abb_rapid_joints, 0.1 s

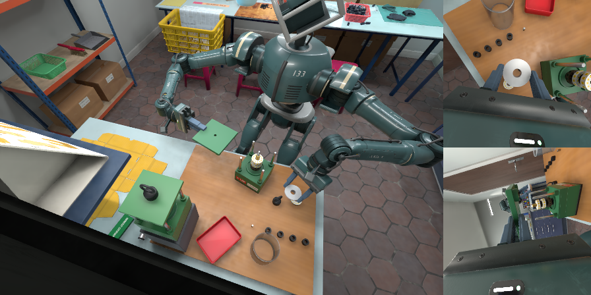R joints 69 57 -74 92 -11 58 -2, 477 -121 248, -4 100 -1, 0 -1 -100, 9. L joints 89 69 -80 121 82 -78 -147, 456 262 173, 38 -13 -92, -34 -94 0, 54. Torso joints 346. Base. Camera 823 243 816, -46 -37 -81, -61 79 -1
T_ROB_R: MoveAbsJ [69.5,57.1,-74.5,92.1,-10.6,58.5,-1.6], vmax, fine, tool0;
T_ROB_R: g_MoveTo 9.2;
T_ROB_L: MoveAbsJ [89.3,69.1,-80.5,120.8,81.6,-78.0,-147.4], vmax, fine, tool0;
T_ROB_L: g_MoveTo 54.4;
Set_torso [345.5];
Set_base [0.0,0.0,0.0];

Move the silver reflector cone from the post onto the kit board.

T_ROB_R: MoveAbsJ [69.4,57.0,-74.4,92.1,-10.4,58.5,-1.7], vmax, fine, tool0;
T_ROB_R: g_MoveTo 0.0;
T_ROB_L: MoveAbsJ [83.9,72.8,-82.5,118.2,78.4,-71.5,-153.3], vmax, fine, tool0;
T_ROB_L: g_MoveTo 48.5;
Set_base [-0.1,0.1,0.0];
